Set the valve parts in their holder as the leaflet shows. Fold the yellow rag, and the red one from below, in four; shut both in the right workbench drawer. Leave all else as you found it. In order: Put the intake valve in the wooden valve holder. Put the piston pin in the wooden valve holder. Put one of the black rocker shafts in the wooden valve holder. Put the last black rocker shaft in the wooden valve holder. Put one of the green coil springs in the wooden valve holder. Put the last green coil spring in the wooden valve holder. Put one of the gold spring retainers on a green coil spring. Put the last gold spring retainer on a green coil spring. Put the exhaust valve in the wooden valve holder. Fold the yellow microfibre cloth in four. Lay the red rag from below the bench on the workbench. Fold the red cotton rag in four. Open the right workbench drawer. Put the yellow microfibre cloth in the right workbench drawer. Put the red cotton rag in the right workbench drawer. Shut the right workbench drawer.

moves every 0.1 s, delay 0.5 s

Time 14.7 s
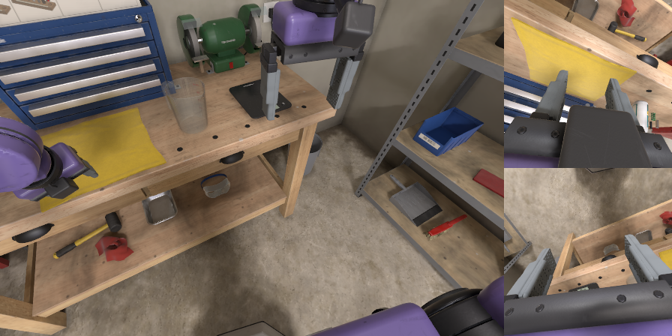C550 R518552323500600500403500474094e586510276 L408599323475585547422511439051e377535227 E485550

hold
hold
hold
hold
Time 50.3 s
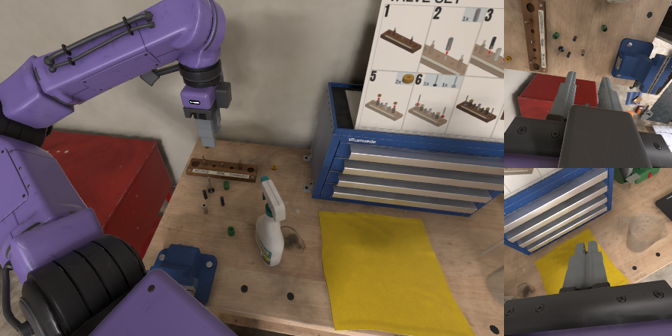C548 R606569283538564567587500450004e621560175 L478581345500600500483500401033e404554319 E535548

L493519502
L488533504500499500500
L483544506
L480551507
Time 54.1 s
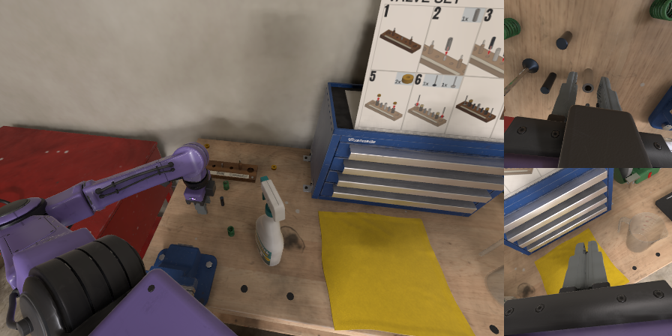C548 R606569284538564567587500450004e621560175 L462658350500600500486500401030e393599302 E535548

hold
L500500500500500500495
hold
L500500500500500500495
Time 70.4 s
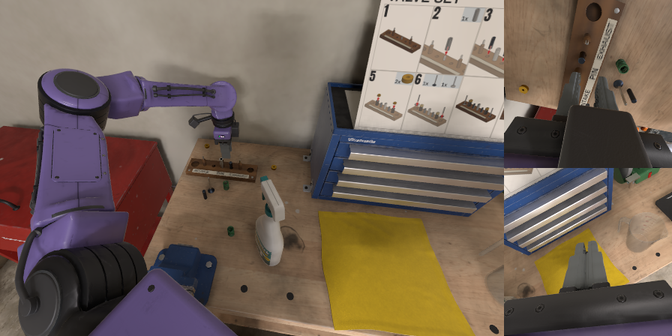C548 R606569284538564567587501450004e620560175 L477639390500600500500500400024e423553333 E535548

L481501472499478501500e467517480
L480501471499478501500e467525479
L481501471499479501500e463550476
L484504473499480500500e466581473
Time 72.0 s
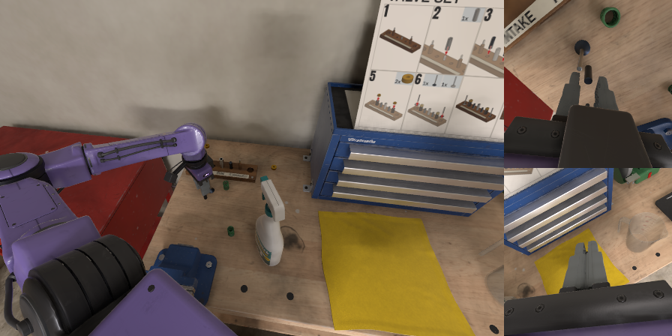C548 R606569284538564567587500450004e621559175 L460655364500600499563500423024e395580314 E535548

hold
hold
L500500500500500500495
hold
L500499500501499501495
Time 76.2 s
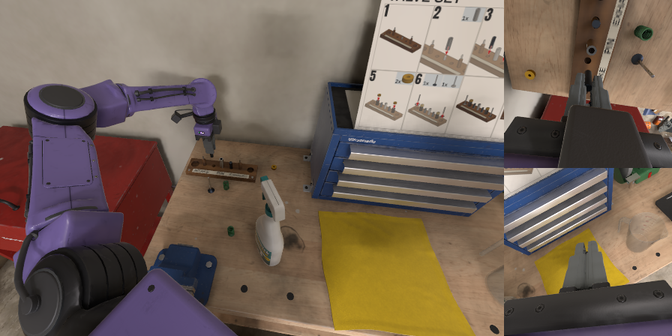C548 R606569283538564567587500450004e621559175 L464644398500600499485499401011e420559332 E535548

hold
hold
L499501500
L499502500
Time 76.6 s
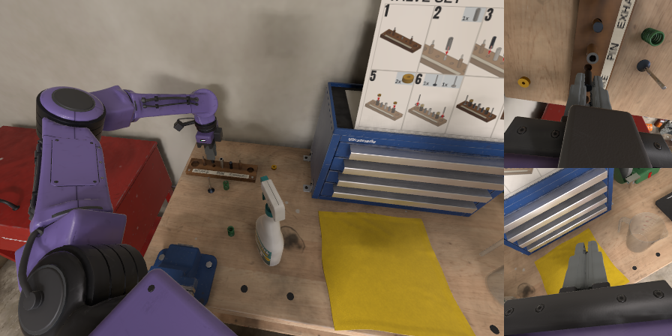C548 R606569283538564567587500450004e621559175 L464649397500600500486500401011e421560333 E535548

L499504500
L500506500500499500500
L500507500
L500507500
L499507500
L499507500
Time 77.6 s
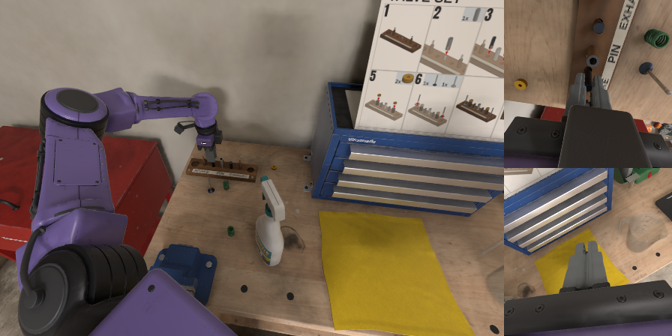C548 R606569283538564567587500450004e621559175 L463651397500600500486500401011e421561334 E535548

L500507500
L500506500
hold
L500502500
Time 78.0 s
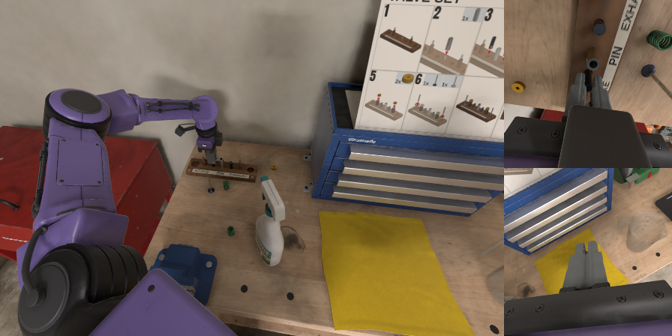C548 R606569284538564567587501450004e621559175 L463654398500600500487500401011e422562334 E535548

hold
hold
L499501500500500501513
hold
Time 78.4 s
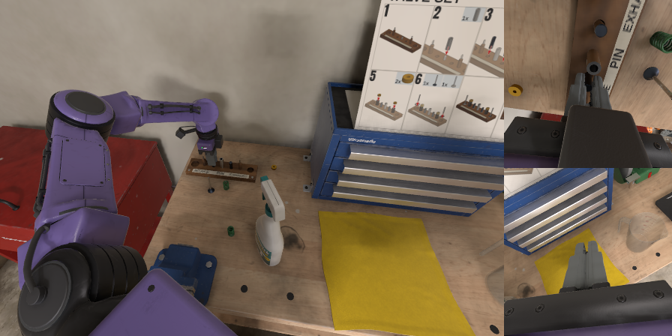C548 R606569283538564567587500450004e621559175 L463656397500600500487500401011e423563335 E535548

hold
hold
hold
hold
L501490500e494500497
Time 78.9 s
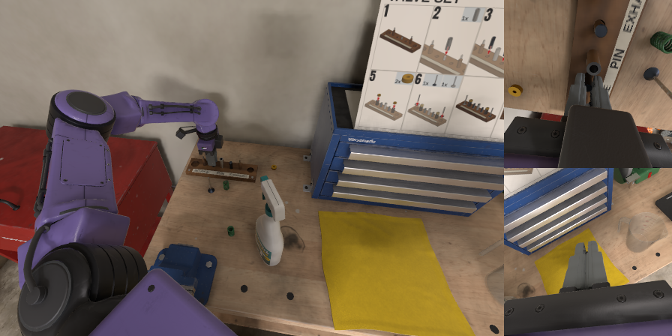C548 R606569284538564567587501450004e621559175 L463656398500600500487500401024e423563335 E535548

L501480500500500499500
L501465499
L501456496
L503458486500500498500
L507467475500500497504
L510482461499501495500
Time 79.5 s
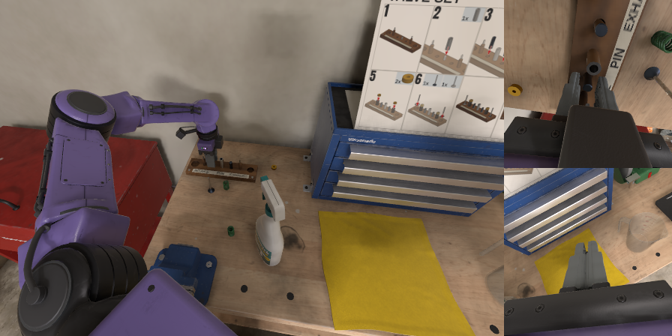C548 R606569284538564567587500450004e621559175 L463655398499600500487500401024e422563334 E535548

L512494451498501494500
L514501444498500493500
L515503441498500493504
L516503440498500493500
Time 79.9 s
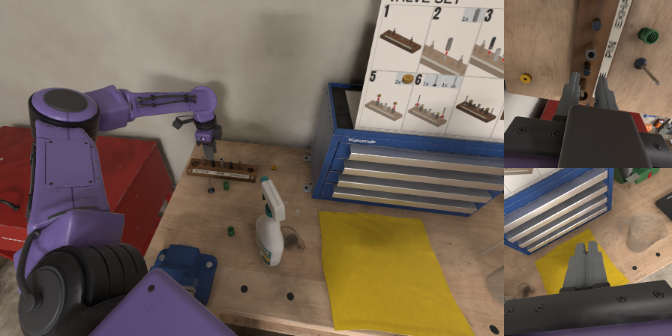C548 R606569284538564567587501450004e621560175 L464642395501600500487501401024e415559330 E535548

L516503440498500493500
L516504441498500493500
L516504441498500493504
L516504441499500493500e481539469
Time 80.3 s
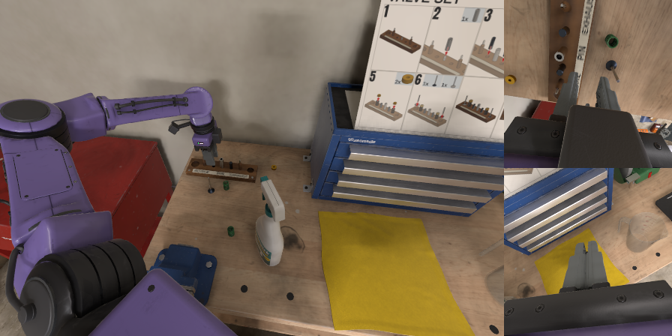C548 R606569284538564567587501450004e621560175 L468640380508600500486501401032e404565322 E535548

L516503441499500492500e486536469
L515505443498500492500e487531469
L515509448498500493500e490527472
L514521458
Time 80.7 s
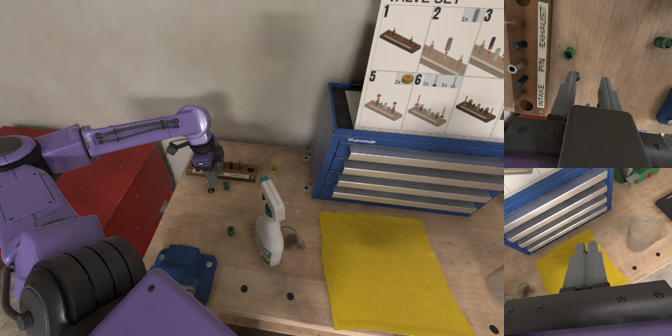C548 R606569284538564567587501450004e621560175 L473641361516599498486501401036e395579313 E535548

L513531470499500497503
L511539482
L509539491
L507533496e506494513
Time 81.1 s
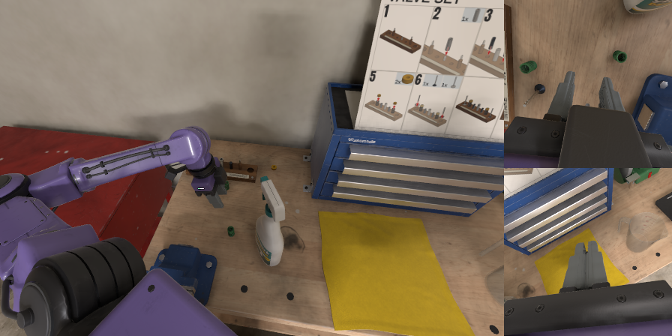C548 R606569284538564567587501450004e621560175 L478642342524597497486501401036e390590303 E535548

L505525499
L503515499
L501507500
hold
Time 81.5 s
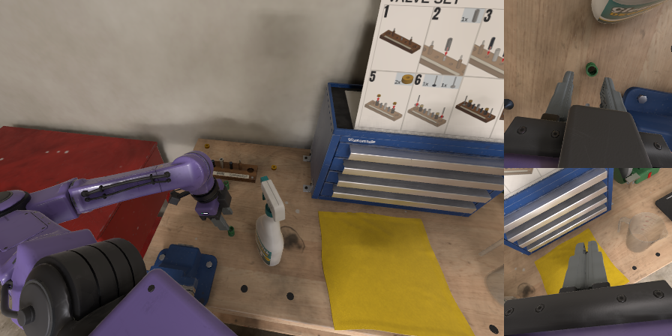C548 R606569284538564567587500450004e621560175 L482652332527596496487500401039e390591303 E535548

hold
hold
L500500500500500500496
L500500500500501501500
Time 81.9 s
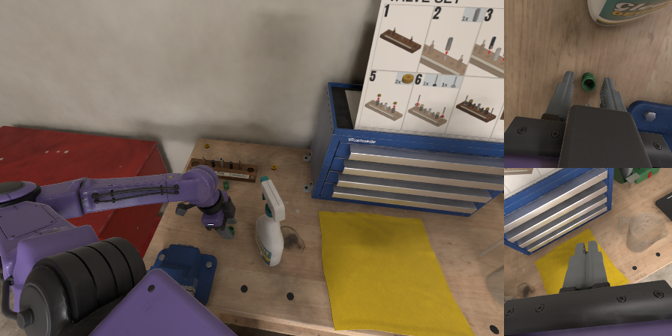C548 R606569283538564567587500450004e621560175 L484660331528596496486500401039e391589306 E535548

L500500500500501501496
L500499500500500501496
L500499500500500500496
L500500500500500500496
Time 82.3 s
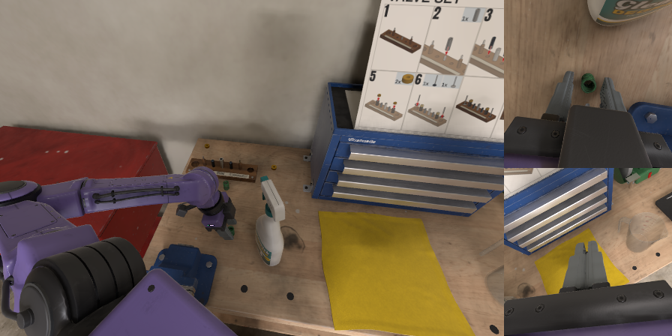C548 R606569284538564567587500450004e621559175 L484660331528596496486500401037e391589306 E535548

L500500500500500500496
L500500500500500500496
L500500500500500500496
L500500500500500500496
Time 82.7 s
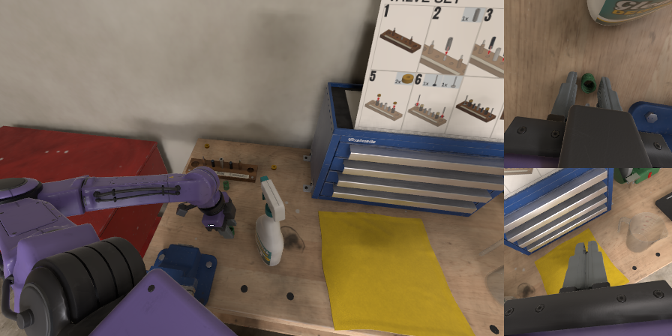C548 R606569284538564567587500450004e621559175 L484660331527596496486500401029e392588307 E535548

L500500500500500500496
L500500500500500500496
L499495500
L499487500
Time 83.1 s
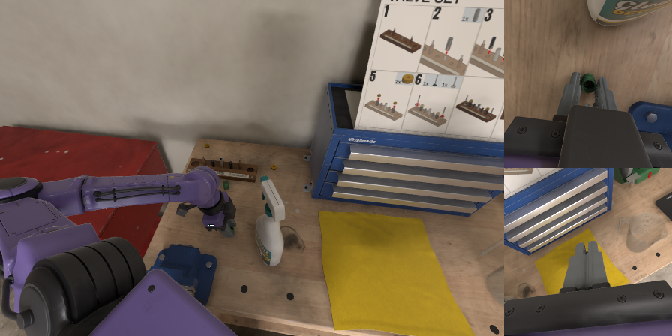C548 R606569284538564567587500450004e621560175 L484660331527596496486500401021e392588307 E535548

L498475501
L498463501
L498457506
L499460514500500500500
L501469526
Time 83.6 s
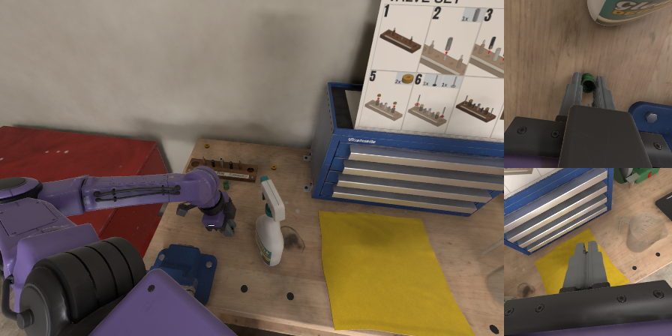C548 R606569283538564567587500450004e621560175 L484659331527596496486500401019e391589306 E535548

L503480538
L504488547
L505492552
L505494554
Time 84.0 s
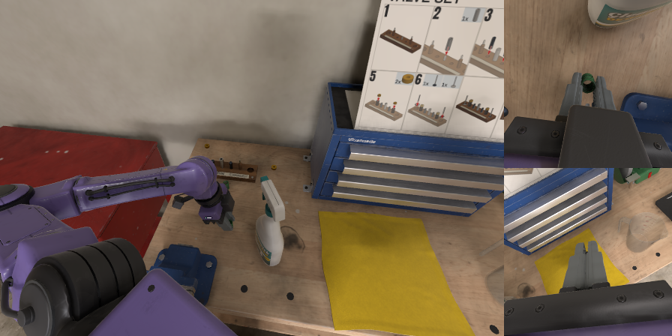C548 R606569284538564567587501450004e621560175 L483650332527596496486500401019e390590304 E535548

L505494554
L505494554
L505495554
L505495555
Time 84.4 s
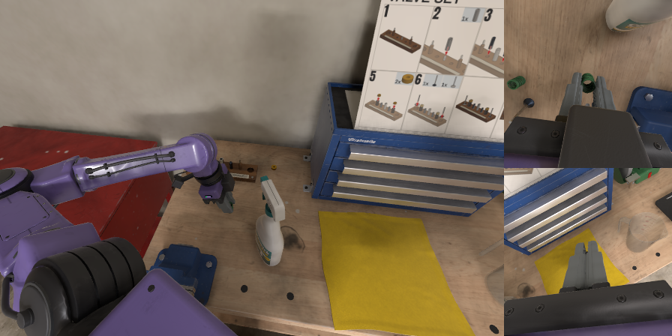C548 R606569284538564567587500450004e621560175 L484641342527596496486500401019e393583310 E535548

L505495555
L506495555
L506495554
L506497549
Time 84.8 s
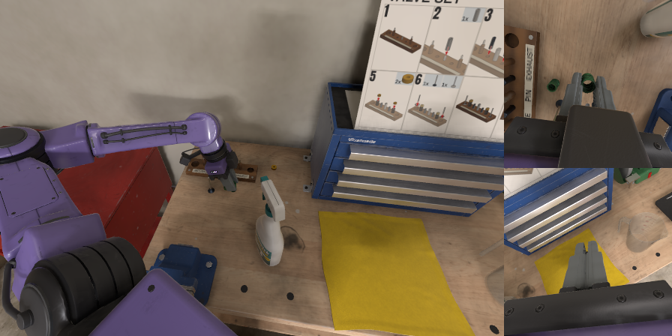C548 R606569283538564567587500450004e621559175 L485640360527596496486499401019e401568320 E535548

L505502540
L503507528
L501512515
L499512506
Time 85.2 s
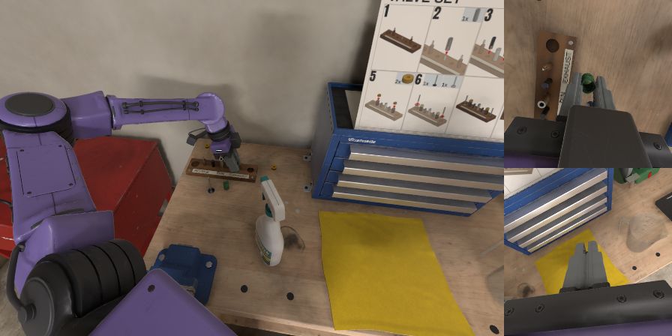C548 R606569283538564567587500450004e621559175 L487638380527596496486500401019e416557330 E535548

hold
hold
hold
hold
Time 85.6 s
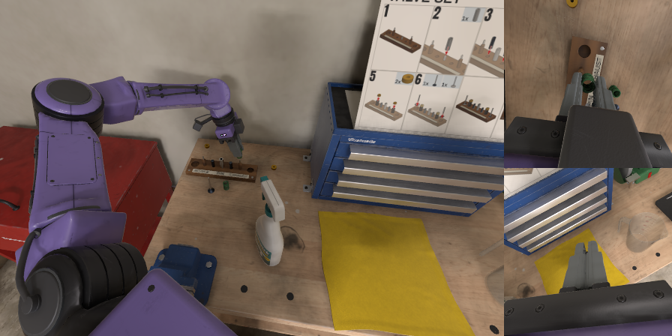C548 R606569283538564567587500450004e620559175 L489638393527596496486500401019e424557334 E535548

L500501500
L500502500
L500504500
L500506499
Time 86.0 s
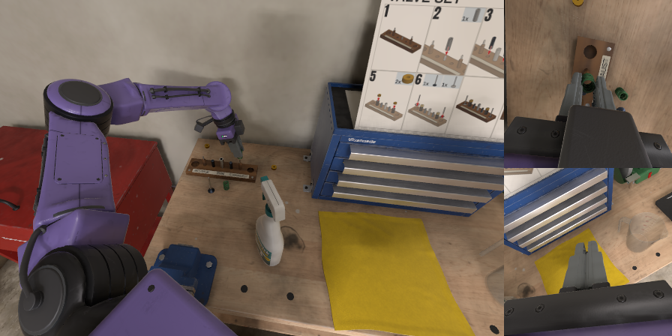C548 R606569284538564567587500450004e621559175 L489641394527596496486500401019e425558335 E535548

L499507499
L499507499
L499507499
L500507499
L500507499
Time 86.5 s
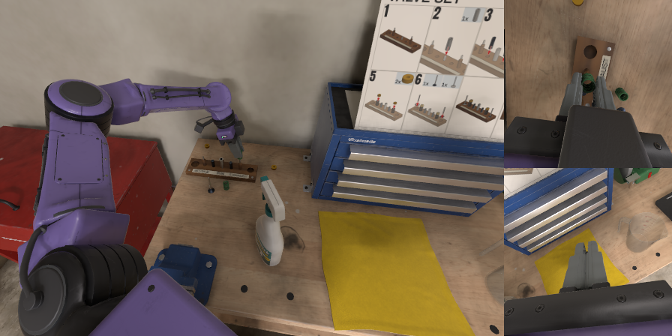C548 R606569284538564567587500450004e621560175 L489642394527596496486500401019e425558335 E535548

L500507500
L500508500
L500508500
L500508500
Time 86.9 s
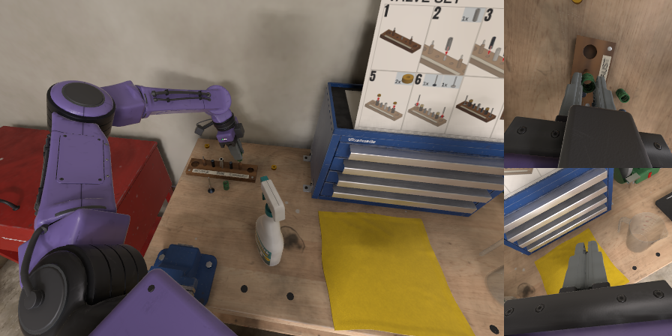C548 R606569284538564567587501450004e621560175 L489644394527596496486500401019e425559335 E535548

L500507500
L500507500
L500507500
L500507500
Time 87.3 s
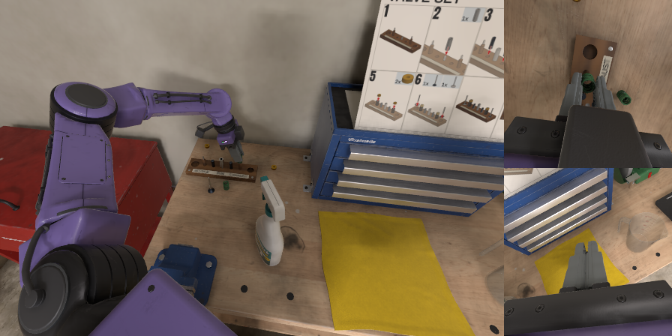C548 R606569284538564567587501450004e621560175 L489646394527596496486500401019e426560335 E535548

L500507500
L500507500
L500507500
L500508499
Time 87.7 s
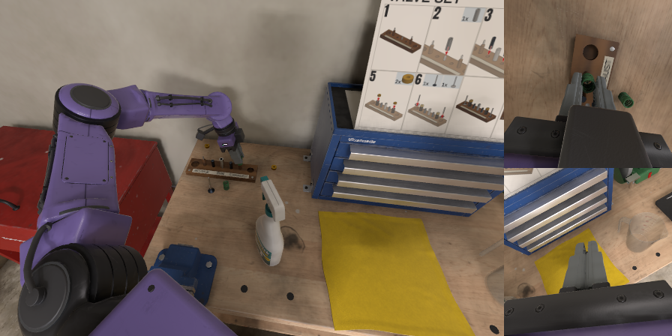C548 R606569284538564567587500450004e621560175 L489649394527596496486500401019e427561336 E535548

L500508499
L500507500
L500507500
L500506500
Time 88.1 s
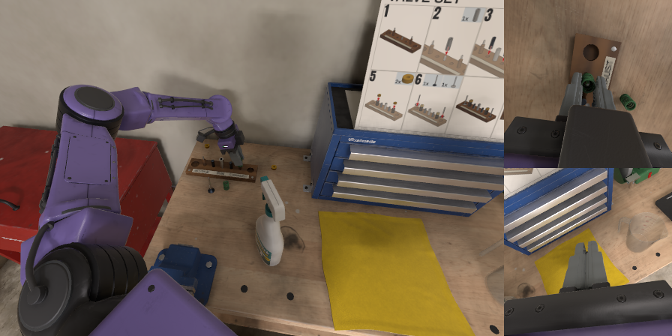C548 R606569283538564567587500450004e621560175 L489651394527596496486500401019e428562336 E535548

L500505500
L500504500
hold
hold
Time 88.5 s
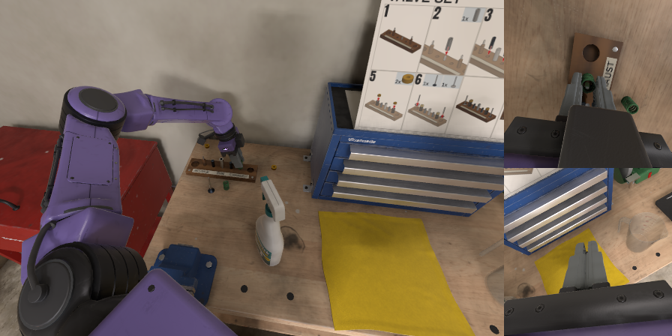C548 R606569283538564567587500450004e621560175 L489654393527596496486500401019e428562337 E535548

hold
L500501500500500500514
hold
hold
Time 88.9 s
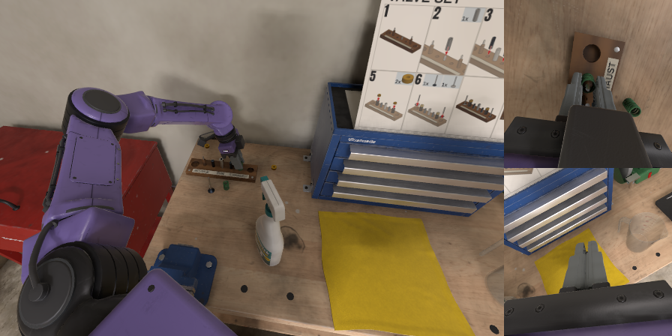C548 R606569284538564567587500450004e621560175 L489656394527596496486500401019e429563337 E535548

hold
hold
hold
L500490499
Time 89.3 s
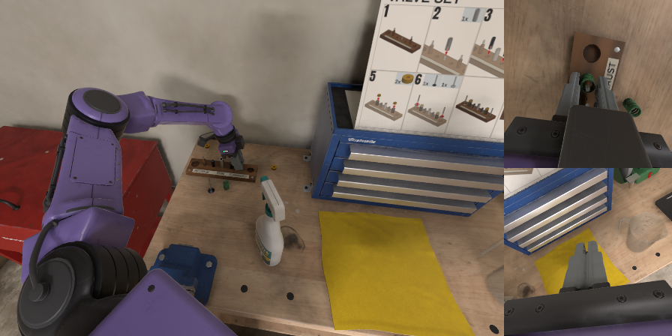C548 R606569284538564567587501450004e621560175 L489656394527596496486500401033e429563337 E535548

L499480499
L498467497
L495461492500499501500e483486491
L488467480500499507500e479484488
L481479468501500514500e479483486
L474492459502500519500e481483486
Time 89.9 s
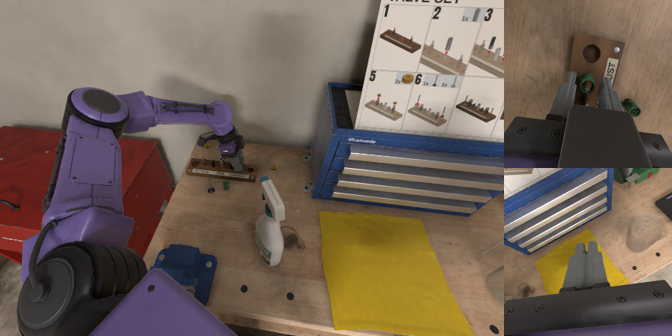C548 R606569283538564567587500450004e621559175 L489655393527596496486500401033e429563337 E535548

L472503456502500521500e485485488
L476517463502500517500
L483530473501500512500
L491539485
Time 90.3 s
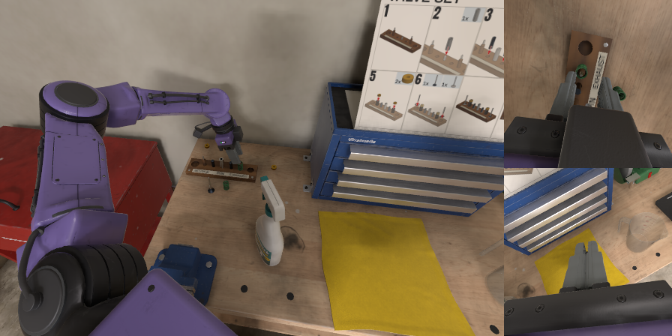C548 R606569284538564567587500450004e621560175 L487643390524597497487500401033e423558334 E535548

L496541493
L499534498
L499525499
L500514499
